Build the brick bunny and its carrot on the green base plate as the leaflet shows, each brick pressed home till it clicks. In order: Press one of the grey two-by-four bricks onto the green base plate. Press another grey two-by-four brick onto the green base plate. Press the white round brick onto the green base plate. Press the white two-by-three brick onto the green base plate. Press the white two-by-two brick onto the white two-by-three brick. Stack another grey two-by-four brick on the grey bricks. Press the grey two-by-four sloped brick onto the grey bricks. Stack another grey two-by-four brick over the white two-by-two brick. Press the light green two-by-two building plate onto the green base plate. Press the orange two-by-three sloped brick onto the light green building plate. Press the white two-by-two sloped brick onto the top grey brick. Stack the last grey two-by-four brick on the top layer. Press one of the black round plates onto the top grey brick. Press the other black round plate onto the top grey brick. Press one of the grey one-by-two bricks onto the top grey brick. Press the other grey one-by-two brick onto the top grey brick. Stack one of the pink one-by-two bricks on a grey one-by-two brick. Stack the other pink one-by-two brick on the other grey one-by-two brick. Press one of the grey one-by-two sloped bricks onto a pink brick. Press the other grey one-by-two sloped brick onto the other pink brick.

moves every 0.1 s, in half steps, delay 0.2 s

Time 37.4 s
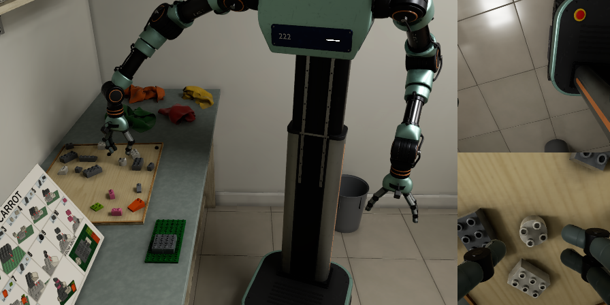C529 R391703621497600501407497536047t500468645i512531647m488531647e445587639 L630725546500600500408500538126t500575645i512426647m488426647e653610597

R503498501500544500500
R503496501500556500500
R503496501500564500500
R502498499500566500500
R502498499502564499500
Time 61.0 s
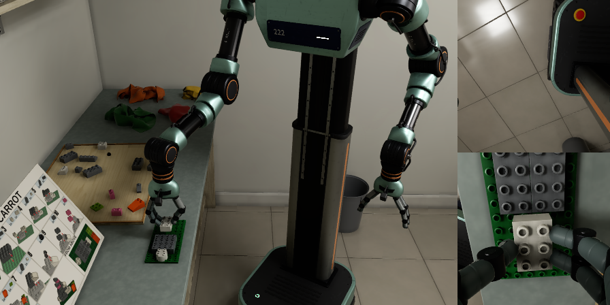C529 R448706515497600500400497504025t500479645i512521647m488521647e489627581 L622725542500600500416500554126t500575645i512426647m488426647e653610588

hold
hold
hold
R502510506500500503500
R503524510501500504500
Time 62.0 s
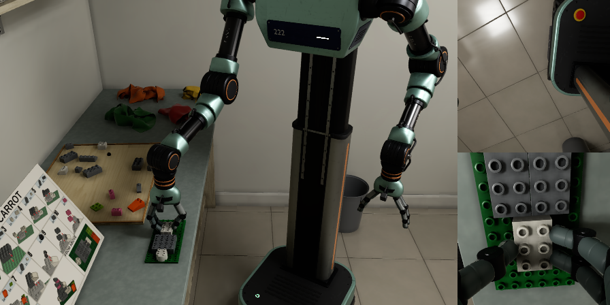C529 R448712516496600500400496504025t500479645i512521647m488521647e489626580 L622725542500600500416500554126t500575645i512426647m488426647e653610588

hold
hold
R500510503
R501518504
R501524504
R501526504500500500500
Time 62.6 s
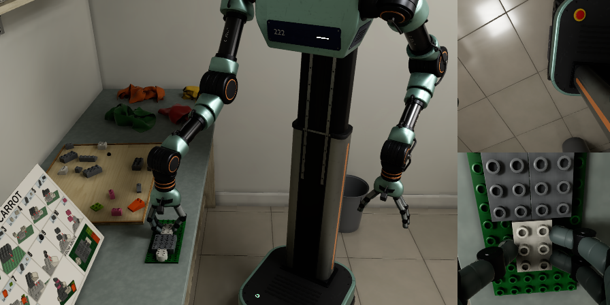C529 R447714516495600500400495504025t500478645i512521646m488520646e488625579 L622725542500600500416500554126t500575645i512426647m488426647e653610588

R502524506t500526489i500480493m500479493
hold
R501516504
R501510504
R501504504
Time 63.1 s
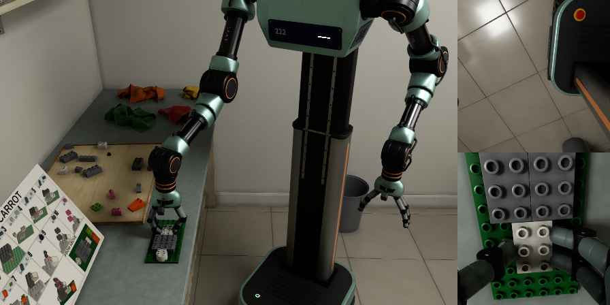C529 R447714516495600499400495504025t500479645i512521646m488521646e488625579 L622725543500600500416500554126t500575645i512426647m488426647e653610588

R500500503
R500500503
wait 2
Rt500514495i500489497m500489497
Rt500499500i500499500m500499500
Rt500498500i500501500m500501500
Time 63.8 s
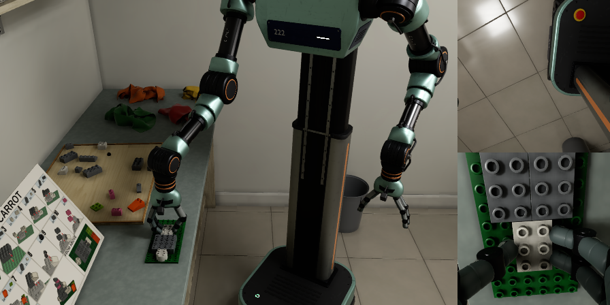C529 R447714516495600500400495504027t500478645i512521646m488521647e488626579 L622725542500600500416500554126t500575645i512426647m488426647e653610588

Rt500498500i500503500m500503500
Rt500497500i500504500m500504500
Rt500492500i500508500m500509500
Rt500492500
hold
Ri500503500
hold
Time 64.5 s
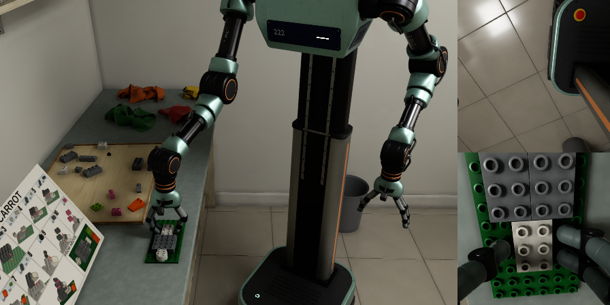C529 R447714516495600500400495504044t500469645i512530647m488530647e488625579 L622725542500600500416500554126t500575645i512426647m488426647e653610588

R500484503
R498458504
R489450524
R471466562500498500500
R458484588
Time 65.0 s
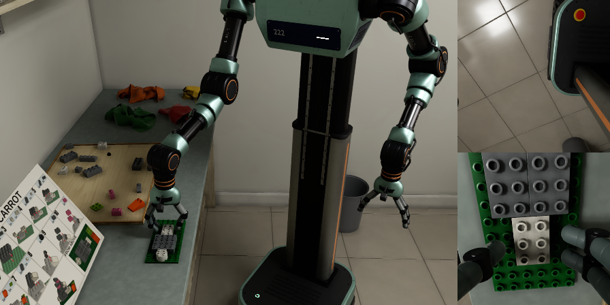C529 R447709517495600500400495504047t500467645i512531647m488532647e490628584 L622725542500600500416500554126t500575645i512426647m488426647e653610588

R452492596502498499500
R450496597502496499500
R452498593
R453498595499498498500
R453498592499496498500
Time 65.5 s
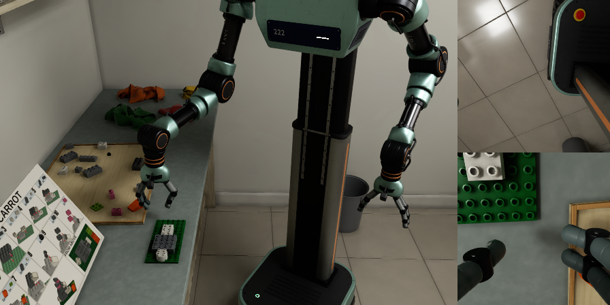C529 R435705541495600500400495501047t500467645i512531647m488532647e484632606 L622725542500600500416500554126t500575645i512426647m488426647e653610588

R452498596
R453496595500498500500
R452496593500498500500
R452496593502496499500
R453498595
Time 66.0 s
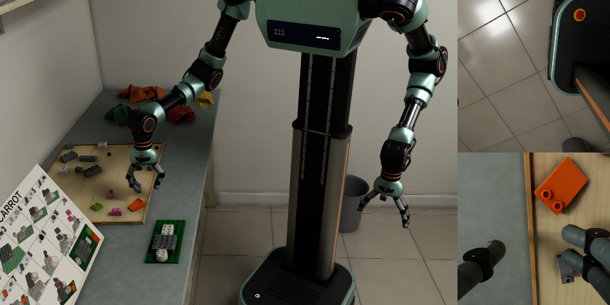C529 R423705567496600499400496498047t500467645i512531647m488532647e473627629 L622725542500600500416500554126t500575645i512426647m488426647e653610588

R453498595500498500500
R453496595500496500500
R453496595
R453496592500498500500
R452496593500496500500
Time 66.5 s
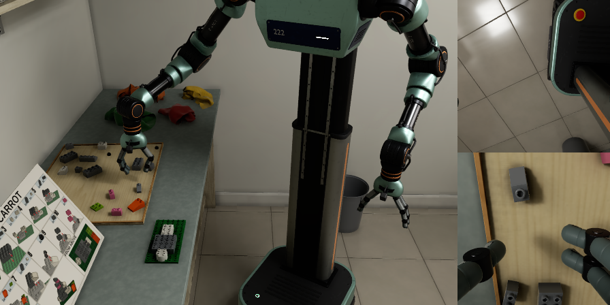C529 R410704594496600500400496495047t500467645i512531647m488532647e463614647 L622725542500600500416500554126t500575645i512426647m488426647e653610588

R452496593
R452496593500498500500
R460496578500498500500
R471496562500498500500
R483496537500498500500
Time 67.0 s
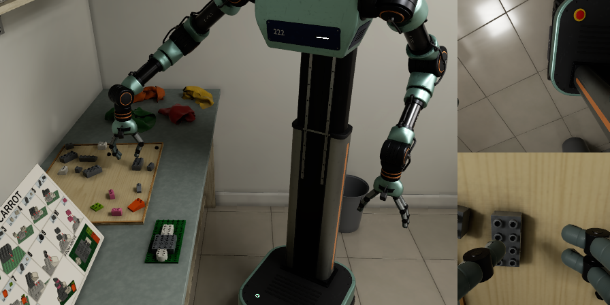C529 R397704619497600500400497493047t500467645i512531647m488532647e457603655 L621725543500600500416500554126t500575645i512426647m488426647e653610588

hold
R500498500
hold
hold
hold
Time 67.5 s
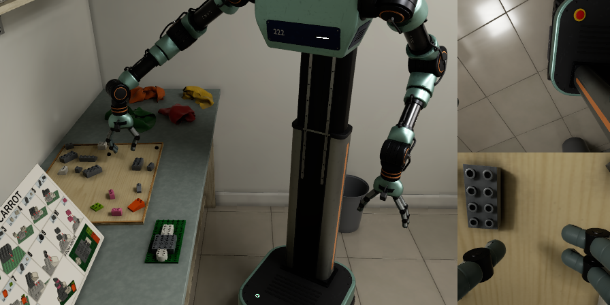C529 R394703626497600499400497491047t500467645i512531647m488532647e456602655 L621725543500600500416500554126t500575645i512426647m488426647e653610588

hold
R503498497
R505498496
hold
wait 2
B500496499
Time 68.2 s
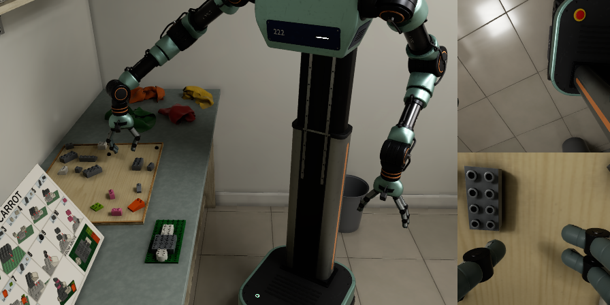C529 R394703626497600500400497492047t500467645i512531647m488532647e456602655 L621725543500600500416500554126t500575645i512426647m488426647e653610588

B502485495
B505470491
B507457487
B507449485
B508444483
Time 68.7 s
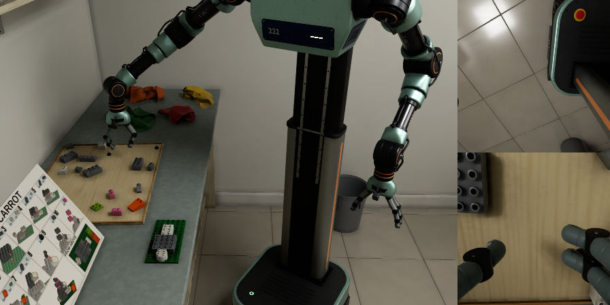C529 R386702634496600500400496494047t500467645i512531647m488532647e447602663 L611726545500600501418499557126t500575645i512426647m488426647e642610591

B508447484
B507454486
B504468490
B502483494
hold
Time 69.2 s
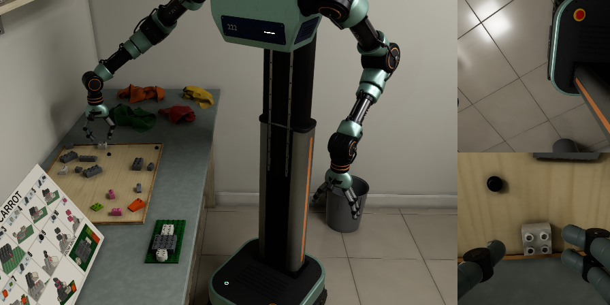C529 R361704657498600499400498500047t500467645i512531647m488532647e427602681 L582725556501600500421501561126t500575645i512426647m488426647e618610598

hold
hold
hold
hold
hold
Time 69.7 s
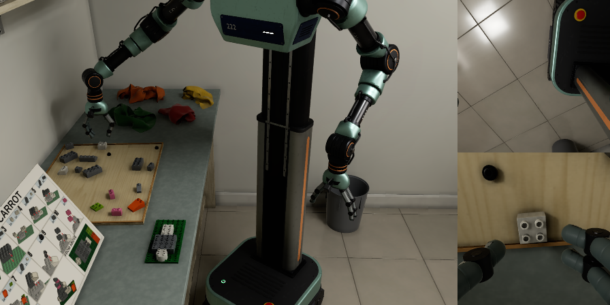C529 R363703657497600500400497500047t500467645i512531647m488532647e426602682 L583725555500600500421500561126t500575645i512426647m488426647e617610598

hold
hold
hold
hold
R503518500500496500500
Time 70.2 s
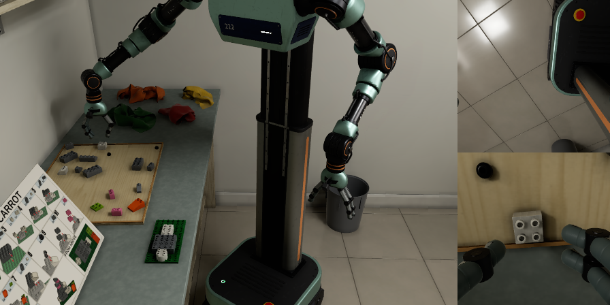C529 R362703657497600500400497500047t500467645i512531647m488532647e426602681 L582725556500600500421500561126t500575645i512426647m488426647e617610598

R504538499500494500500
R504544499
R503540497
R503522497
hold
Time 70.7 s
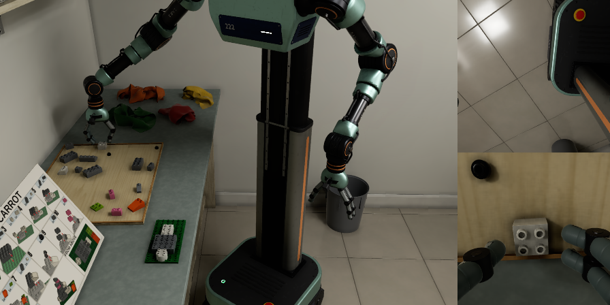C529 R362712657497600499400497497047t500467645i512531647m488532647e428609675 L582725556500600500421500561126t500575645i512426647m488426647e617610598

R503498500
hold
Rt500504501i500496500m500495500
Ri500495500
Rt500504500i500495500m500494500
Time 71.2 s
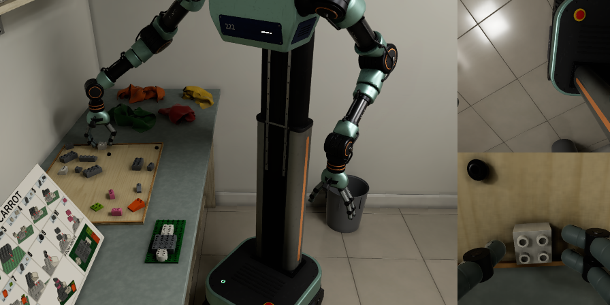C529 R363713657497600500400497497046t500468645i512531647m488531647e428610674 L582725556500600500421500561126t500575645i512426647m488426647e617610598

Rt500506500i500495500m500494500
Rt500506500i500495500m500494500
Rt500505500i500495500m500494500
Rt500505500i500495500m500494500
Rt500501500i500495500m500499500
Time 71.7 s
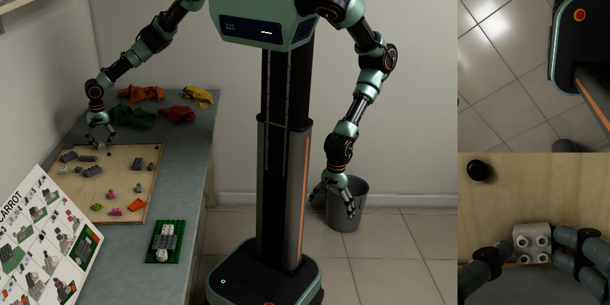C529 R363713657497600500400497497031t500475646i512524647m488523647e428610674 L582725555500600500421500561126t500575645i512426647m488426647e617610598

Rt500502499i500499499m500498499
Rt500512496i500493498m500491497
Rt500522491i500486495m500483494
Rt500528488i500480493m500478492
R501494499t500526488i500480492
